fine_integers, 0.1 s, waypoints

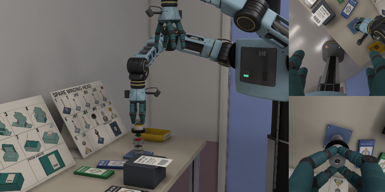R 529 -219 154, 0 0 -100, 54 84 0, 0, tips 19 -5 130, 19 8 130, -19 7 129, -19 -4 129. L 471 -72 458, 0 0 -100, 0 -100 0, 112, tips 19 66 131, 19 -66 131, -19 -66 131, -19 66 131. Base. Camera 1129 1090 498, -43 -89 -17, -90 43 -1
52945,-21901,15354,-8853,-30134,-11,0,1941,-520,13024,1857,832,12999,-1857,659,12937,-1857,-406,12929,47090,-7200,45791,-31388,3,18,11170,1857,6611,13104,1857,-6607,13105,-1857,-6607,13105,-1857,6614,13101,0,0,0

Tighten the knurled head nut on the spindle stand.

52907,-21905,15640,-4869,-31011,-23,186,1841,-1318,13023,1857,1337,13002,-1857,1260,13038,-1857,-1211,13033,46941,-7171,45811,-31400,4,-12,11170,1857,6611,13104,1857,-6607,13105,-1857,-6607,13105,-1857,6614,13101,-18,-25,2
